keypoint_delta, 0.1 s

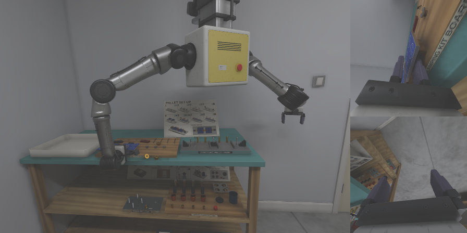R 781 290 1085, -1 100 0, 93 1 -37, 94. L -299 359 883, 10 5 99, -1 100 -5, 24. Base. Camera 1228, -1 20 98, 100 4 0

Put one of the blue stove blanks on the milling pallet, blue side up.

R500500500500500500500500500 L501500506 B500500500
